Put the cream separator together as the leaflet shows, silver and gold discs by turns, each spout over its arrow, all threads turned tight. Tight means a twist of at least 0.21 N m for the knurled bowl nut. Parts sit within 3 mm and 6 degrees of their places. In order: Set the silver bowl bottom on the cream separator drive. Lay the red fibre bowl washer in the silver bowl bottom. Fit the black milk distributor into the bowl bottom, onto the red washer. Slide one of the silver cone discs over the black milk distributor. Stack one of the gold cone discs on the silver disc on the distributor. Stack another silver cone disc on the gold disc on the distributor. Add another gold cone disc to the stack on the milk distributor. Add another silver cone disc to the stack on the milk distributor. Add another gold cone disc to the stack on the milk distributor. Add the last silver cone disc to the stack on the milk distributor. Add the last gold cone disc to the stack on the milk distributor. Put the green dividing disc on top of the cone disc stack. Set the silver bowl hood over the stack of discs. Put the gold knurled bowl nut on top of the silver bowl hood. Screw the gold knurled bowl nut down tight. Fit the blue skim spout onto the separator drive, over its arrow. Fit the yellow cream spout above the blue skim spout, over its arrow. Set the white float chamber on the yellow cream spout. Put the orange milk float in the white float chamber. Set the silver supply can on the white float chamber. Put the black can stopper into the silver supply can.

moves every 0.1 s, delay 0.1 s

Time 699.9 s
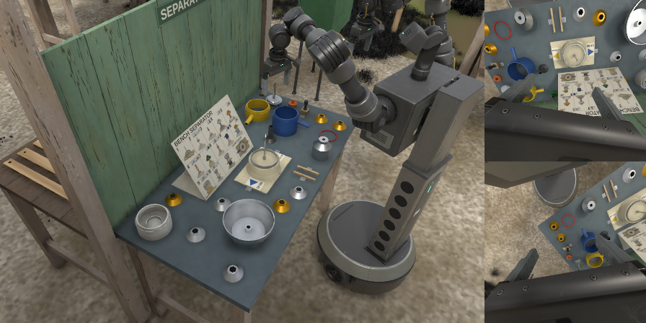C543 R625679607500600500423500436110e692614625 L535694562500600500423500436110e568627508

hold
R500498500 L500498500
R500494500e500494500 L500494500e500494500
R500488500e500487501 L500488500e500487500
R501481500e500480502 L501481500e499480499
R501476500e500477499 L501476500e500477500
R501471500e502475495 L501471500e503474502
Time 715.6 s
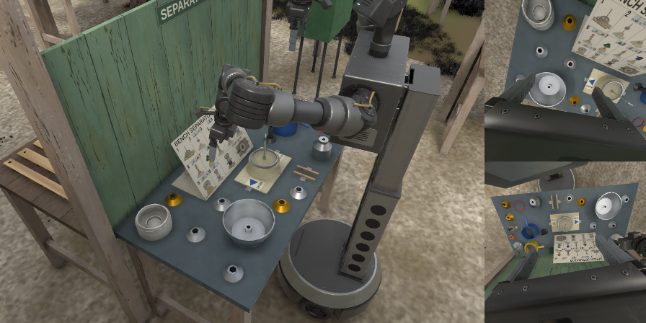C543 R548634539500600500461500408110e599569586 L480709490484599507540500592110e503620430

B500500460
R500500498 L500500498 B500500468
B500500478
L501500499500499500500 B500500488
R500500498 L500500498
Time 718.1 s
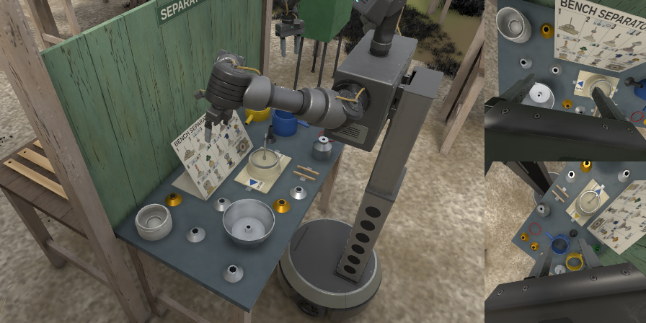C543 R551676599508598481408500461050e602596643 L477709511485599509552500586110e492620447

R498537544494519498500
R499537544494519499500e516531531
R498537544495520500500
R498537544495519500500
R498537544495519500500
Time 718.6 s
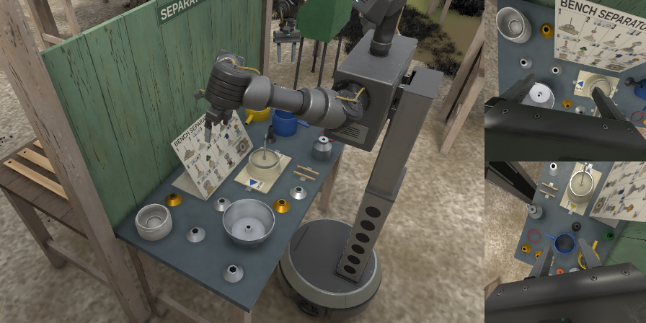C543 R551695620502595469400500493050e609612659 L477709511485599509552500586110e492620447

R498537543494519501500
R497537544494519501500
R497538545494519502500
R497537544495519502500
R498537544495519502500
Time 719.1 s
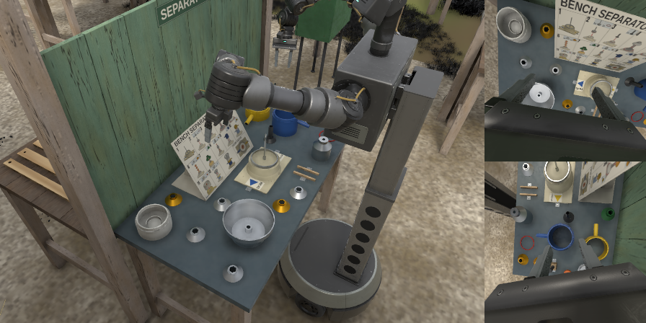C543 R549713642490591461403501525050e617629670 L477709511485599509552500586110e492620447

R497537545495519503500
R496538545495520503500
R496537545495520504500
R496537546495520504500
R496536546496518504500
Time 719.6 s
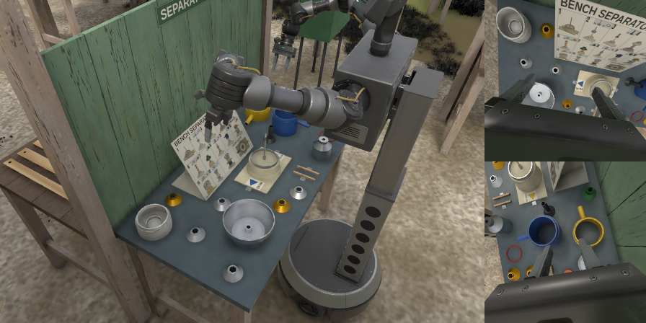C543 R548732664473587458417501555050e624645675 L477709511485599509552500586110e492620447

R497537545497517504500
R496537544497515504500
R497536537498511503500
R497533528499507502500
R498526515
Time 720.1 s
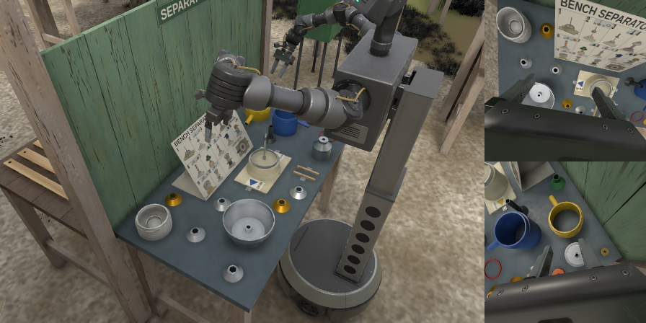C543 R547750685458583462434501575050e623661676 L478709511485599509552500586110e492620447

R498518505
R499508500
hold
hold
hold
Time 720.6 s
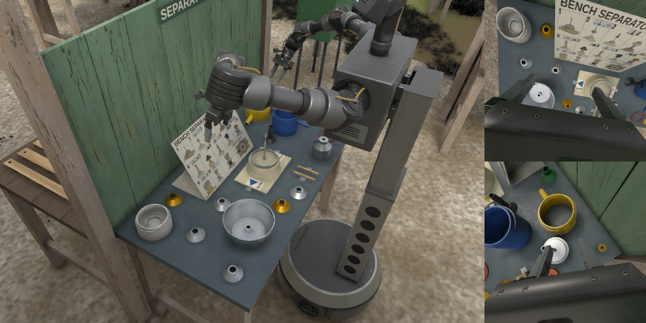C543 R547758689456582463436500577050e620668674 L477709511485599509552500586110e492620447

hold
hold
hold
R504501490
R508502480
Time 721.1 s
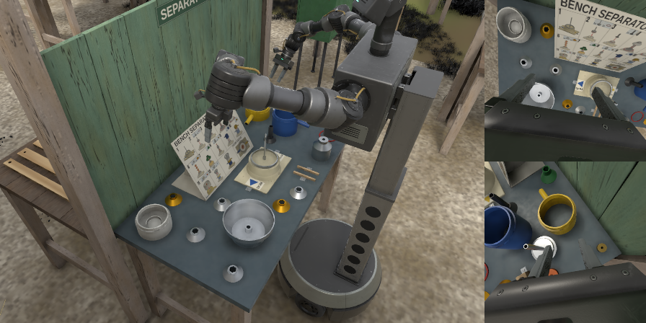C543 R547758689456582463436500577050e620667675 L477709511485599509552500586110e492620447

R512504471
R513506469
R511514475
R506522485
R502529494
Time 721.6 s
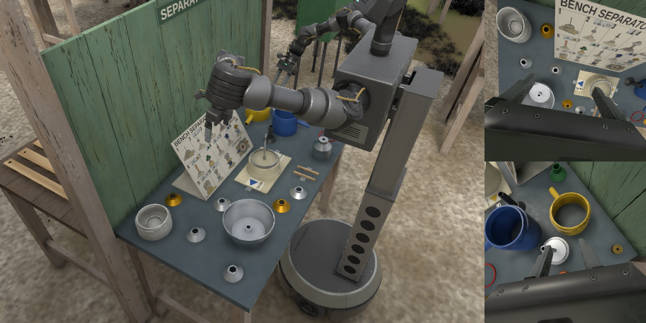C543 R551761677456582464436500577050e629667676 L478709511485599509552500586110e492620447

R500530499
R501529500
R498524500
R499509502
hold
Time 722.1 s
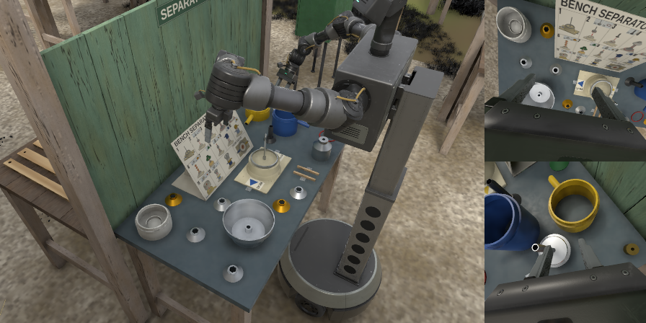C543 R552773676457582463436501577050e626675675 L477709511485599509552500586110e492620447

R501498499
hold
hold
hold
hold
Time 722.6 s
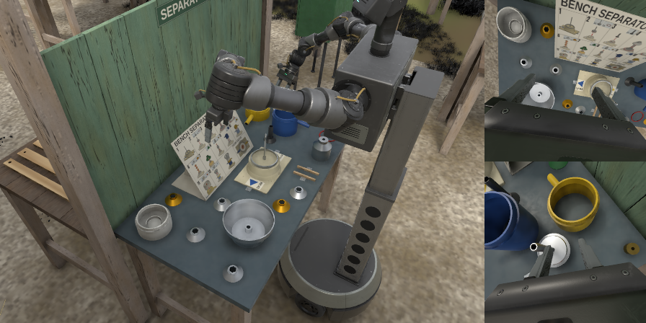C543 R552774676456582463436500577050e626675675 L478709511485599509552500586110e492620447

hold
hold
hold
R500489500
R500477500
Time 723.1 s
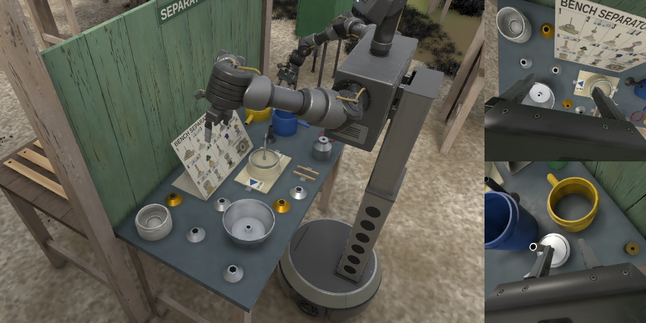C543 R552774676456582463436500577050e626675675 L478709511485599509552500586110e492620447

R500466501
R501466500
R500472500e507480503
R500482499
hold
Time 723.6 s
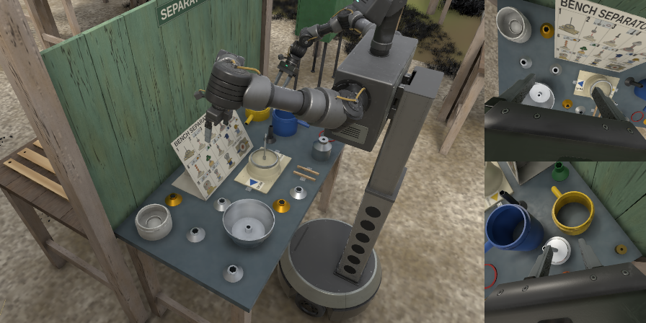C543 R552760676456582464436500577050e631666677 L478709511485599509552500586110e492620447

hold
hold
hold
R500499500
hold
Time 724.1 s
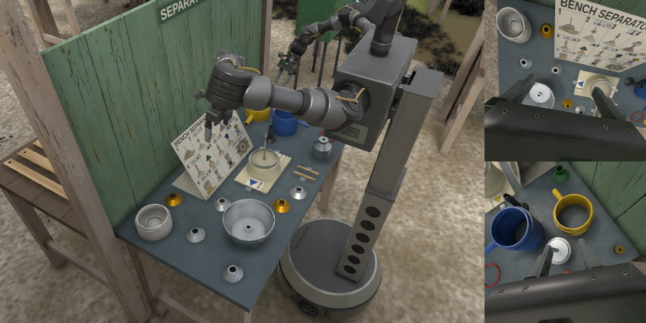C543 R552758676456582463436500577050e631665677 L478709511485599509552500586110e492620447

hold
hold
R505502488
R510504476
R512510471
R510516475
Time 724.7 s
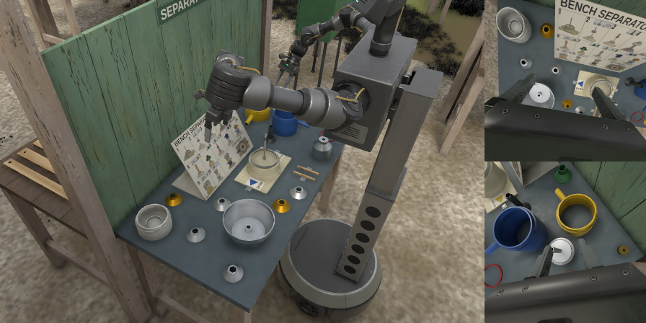C543 R553759672456582463436500577050e634665677 L477709511485599509552500586110e492620447

R506527485
R502533494
R500530499499500501500
R500520500
R501509501
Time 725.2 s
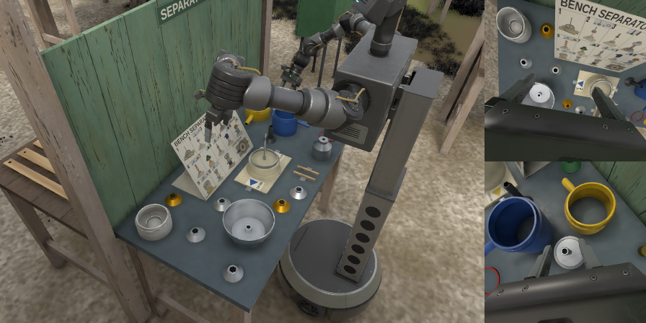C543 R556771665456582463436500577050e634672676 L477709511485599509552500586110e492620447

R500502500
hold
hold
hold
R500500500500500500460
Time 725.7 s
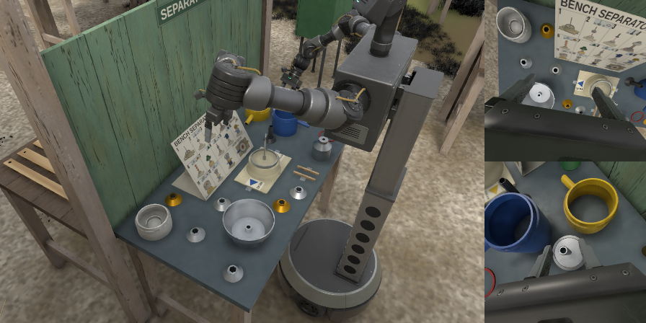C543 R556773665455581463436500577050e633674676 L478709511485599509552500586110e492620447

R501500500500500500460
R501500500501500500460
R500500500501500500466
R500500500500500500500
hold
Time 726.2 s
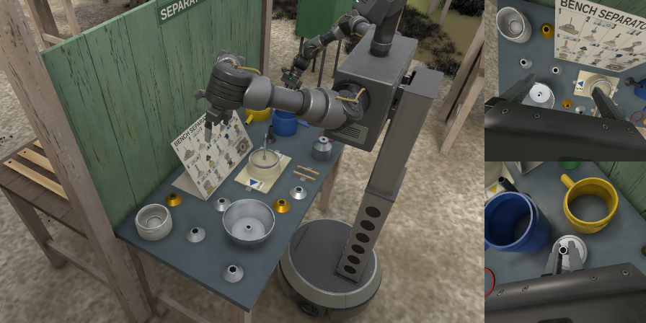C543 R556774665456582463436500577013e633674676 L478709511485599509552500586110e492620447

hold
hold
R500493500
R500481500
R499465500
R500450500
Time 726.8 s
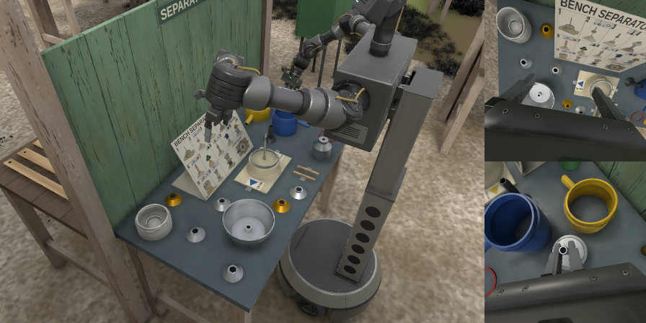C543 R556771665456582463436500577013e634672676 L477709511485599509552500586110e492620447

R500443499
R500444497e516469503
R498451490
R496457480
R494464467
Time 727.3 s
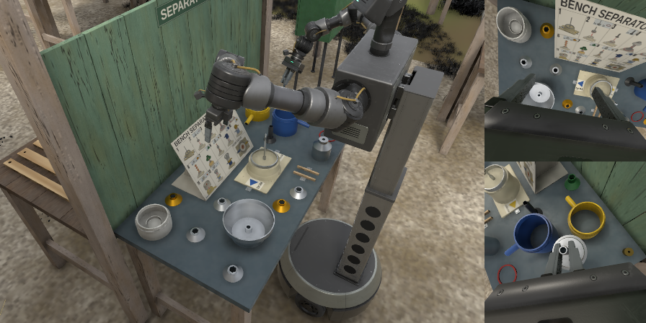C543 R556747664456582463436500577013e642659678 L478709511485599509552500586110e492620447

R493469456
R492474448
R492479445
R491483444e482491499
R491485444
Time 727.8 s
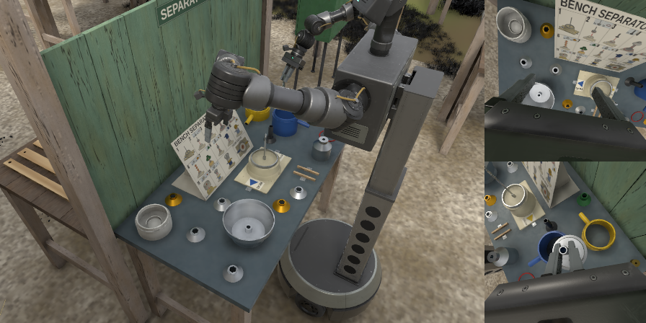C543 R553733643456582464436500577013e641654678 L478709511485599509552500586110e492620447

R491486442
R491487443
R491488442
R491487443e455491490
R492486442e449488485
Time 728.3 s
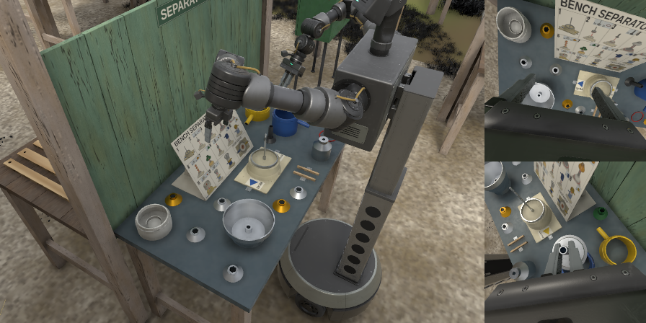C543 R548727616455582463436500577013e626651676 L477709511485599509552500586110e492620448

R492485443e448484482
R492484443e445484477
R491483444e443480470
R491480445499500500500e445475465
R492478446e448470459
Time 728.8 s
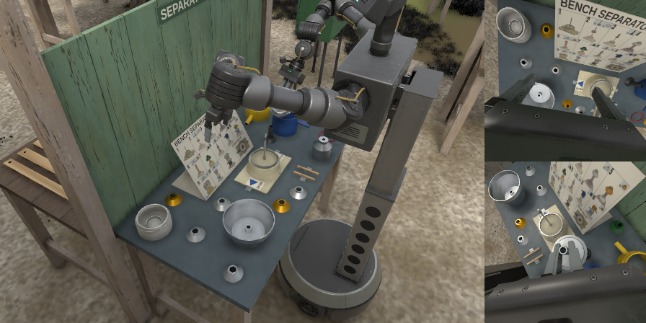C543 R543720588456582463436500577013e600643666 L477709511485599509552500586110e492620447

R493477450e455469458
R495480456e463471459
R496486466e473480467
R497494478e482489477
R499500489
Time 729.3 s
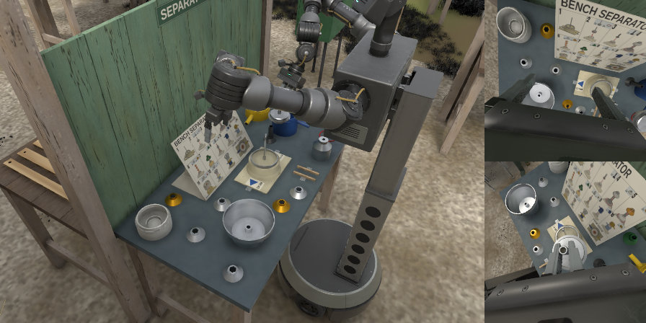C543 R540711565456582463436500577013e579630647 L477709510485599509552500586110e492620447

hold
R500499500
hold
hold
hold
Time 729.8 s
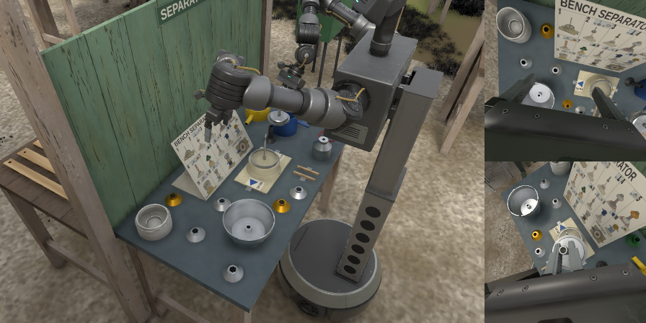C543 R539712562456581463436500577013e576629644 L477709511485599509552500586110e492620447

R501499500
hold
hold
hold
R490499491
R479500482500500501500
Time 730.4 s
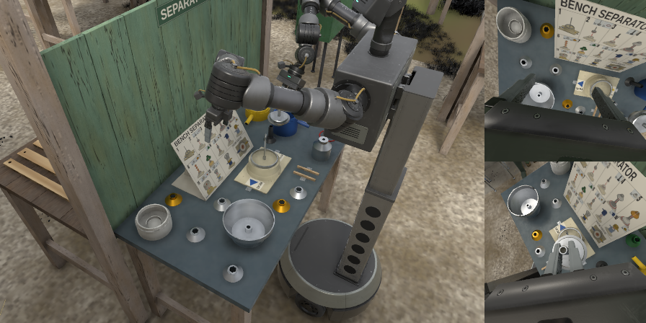C543 R539712562456582463436500577013e576629644 L477709511485599509552500586110e492620447

R469502473
R468506472
R476512479
R487517489e487516487
R497517498e493513494
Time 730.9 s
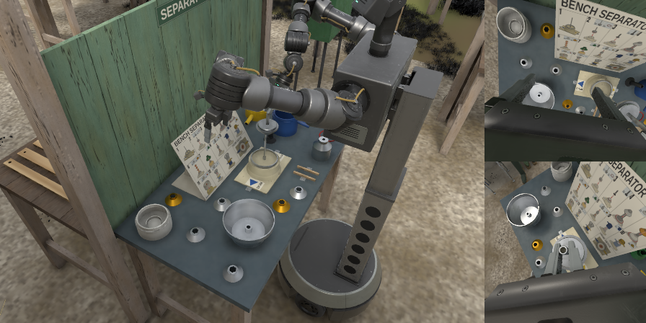C543 R526716550455581463436500577013e566633634 L477709510485599509552500586110e492620447

R501512501
R502510501
R500508500
R500509499
R501509500
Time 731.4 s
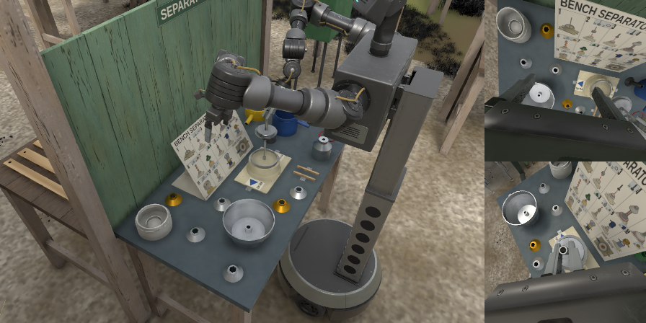C543 R526722550455581463436500577013e564639633 L477709511485599509552500586110e492620447

R501508501
R501507501
R501504501
R501501500
hold
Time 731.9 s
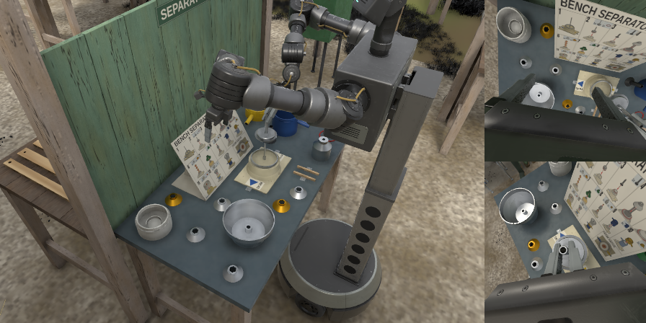C543 R526726550455581463436500577013e564643633 L477709511485599509552500586110e492620447

hold
hold
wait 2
R501509500
R501521500
R501534500
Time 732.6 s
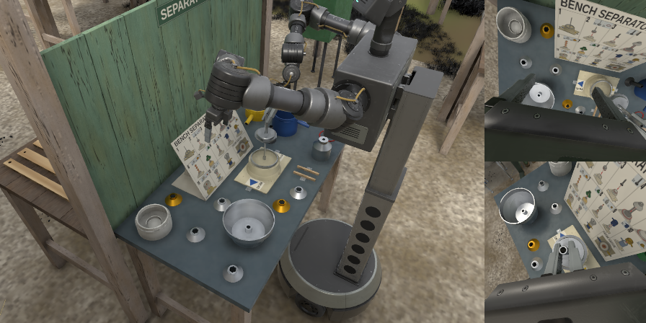C543 R526727550455581463436500577013e563644633 L477709511485599509552500586110e492620447

R500539500
R500541501e500536500
R501539500e501534499
R501532500
R501525500
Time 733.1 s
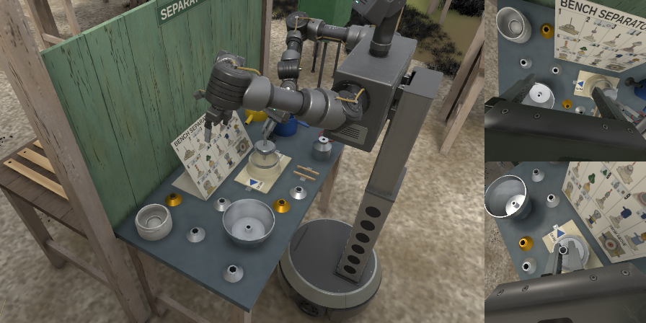C543 R526746550455581463436500577013e563662634 L477709511485599509552500586110e492621447

R501516501
R501508500500499500500
R501502500500494500500
R501502500501489500500
R501502500500484500500
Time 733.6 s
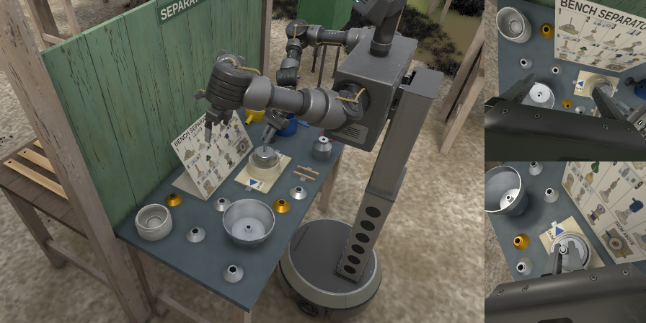C543 R526753550456581461434500575013e564669634 L478709511485599509552500586110e492620447

R501502500500481500500
R502502500500479500500
R502502500501479500500
R502502500501479500500
R502501500501479500500
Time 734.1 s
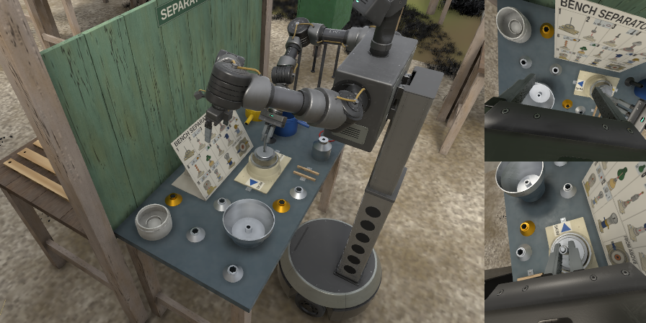C543 R526753550470581449414500551013e566668637 L478709511485599509552500586110e492620447

R502499500501480500500e494488493
R502498500500480501500
R502498500500479501500
R501498501501479500500
R501498501501480500500
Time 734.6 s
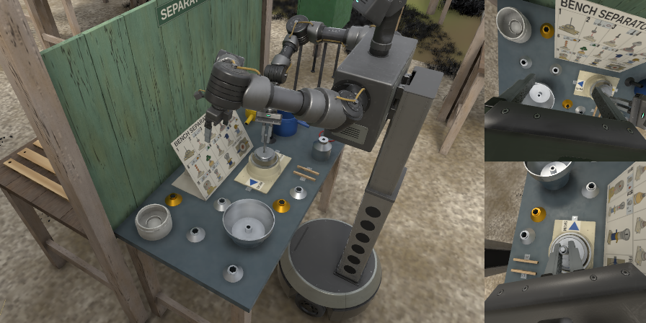C543 R527754549489581442402500519013e564664635 L477709511485599509552500586110e492620447

R502498501500480501500
R502498501500480501500
R502498501500481501500
R501498501501485501500
R501498500500491501500
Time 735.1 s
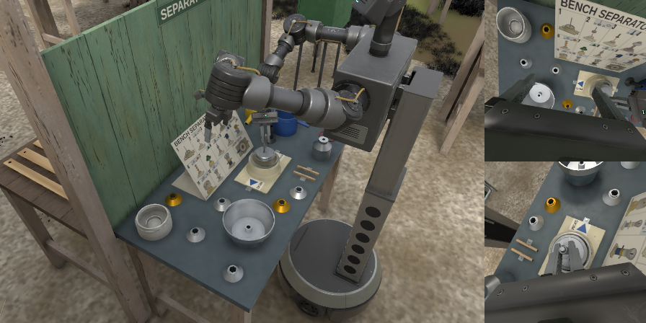C543 R528754550508581442401500486014e559661628 L477709511485599509552500586110e492620447

R500498500500501500500
R499499500500510500500
R499500500500513500500
R500501501499511501500
R500502501499506500500
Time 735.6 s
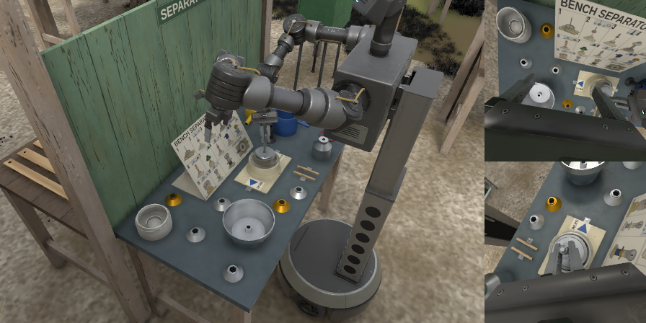C543 R527754550506582443401500489014e560661628 L477709511485599509552500586110e492620447

R500504500
R500504500
R501503500
hold
hold
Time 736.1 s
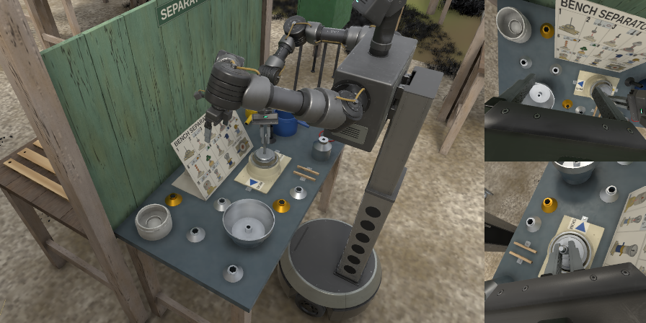C543 R527756550503581442400500494014e561663630 L477709511485599509552500586110e492620447

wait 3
R500500500500500500540
R500500500500500500540
R500500500500500500540
R500500500500500500540
R500500500500500500540
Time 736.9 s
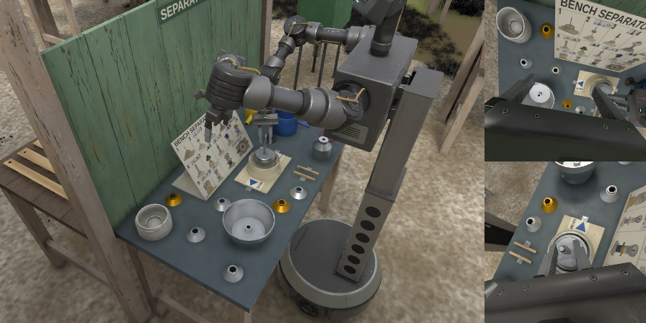C543 R527756550503581442400500494038e560663629 L477709511485599509552500586110e492620447

R500500500500500500540
R501500500500500500540
R501500500500500500536
hold
hold
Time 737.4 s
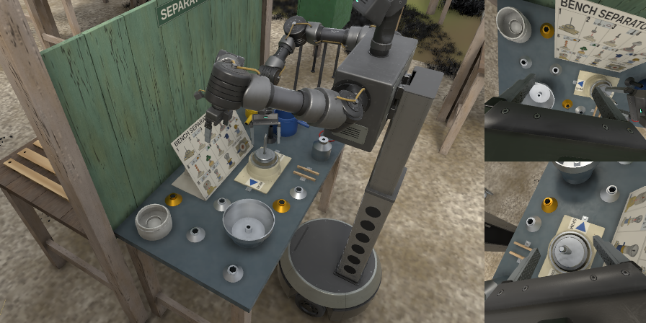C543 R527756549503581442400500494109e560663629 L477709511485599509552500586110e492620447

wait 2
R501495505
R502486512500501500500
R509483522500504501500
R521486530500508501500
R534496535500512500500
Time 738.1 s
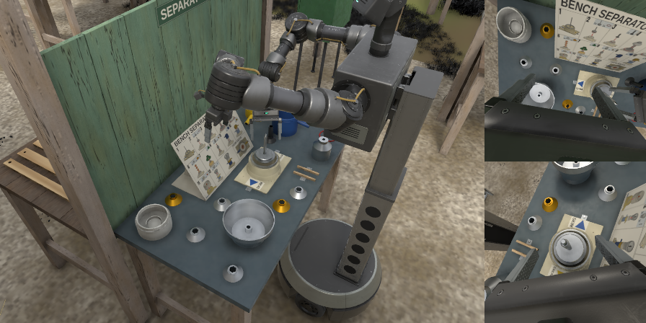C543 R528752553502581442400499496110e563660634 L477709510485599509552500586110e492620447

R541506534500516499500e535503543
R546513533500519499500
R547515531500520500500
R546514530500519500500e552525540
R547515531500519500500e561531539
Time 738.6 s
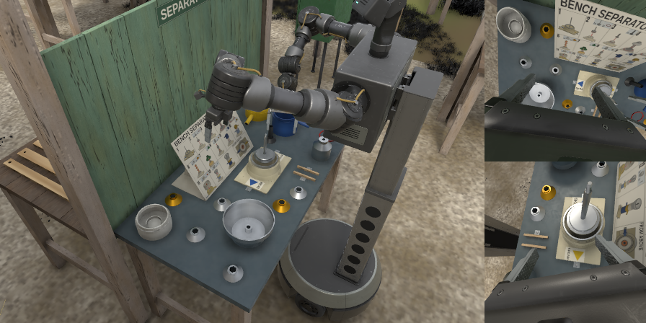C543 R548754570486582444403499523110e581663655 L477709511485599509552500586110e492621447

R547514532500519500500e564526535
R548514532500519500500e572528531
R548513532500519499500e580527527
R546512532500519499500e583523520
R547514532500519500500e584515513
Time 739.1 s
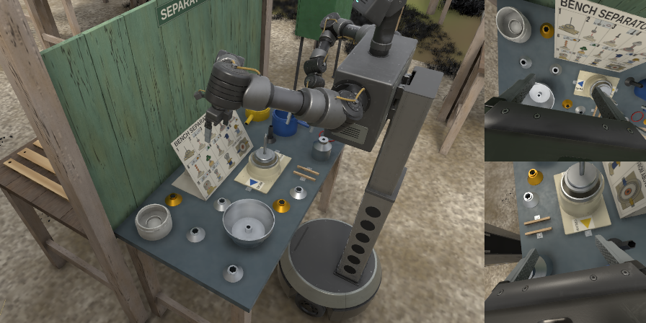C543 R571761585469582451415500553110e615677672 L477709511485599509552500586110e492620447

R547516532500519500500e589514506
R547519532500519500500e590511498
R547521532500520500500e582505493
R545523531500520500500
R544525531500519500500
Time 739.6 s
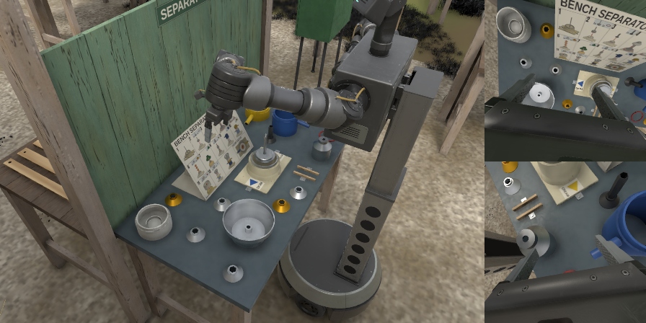C543 R594769601455582464437500578110e657682674 L478709511485599509552500586110e492620447

R540527528500516500500
R534528524500512500500
R524526516500507500500
R513520509
R504513502
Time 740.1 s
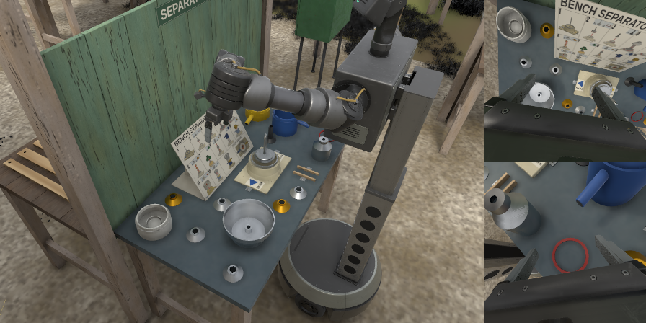C543 R612782613448582475457500590110e675682669 L478709511485599509552500586110e492620447

R500506500
hold
hold
hold
hold
R500509500
